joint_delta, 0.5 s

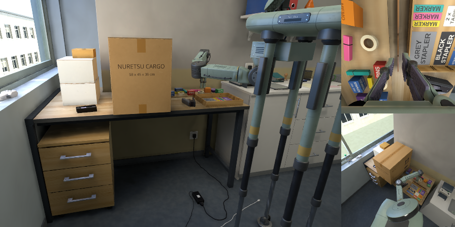R joints -32 89 77 83 -87 -103 -124, 801 -83 851, 0 0 -100, -96 28 0, 20. Torso joints 602. Base. Camera -511 1011 1194, 81 -49 -33, -52 -86 2

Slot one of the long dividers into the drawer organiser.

R551498514519495513429500 T499 B500500500
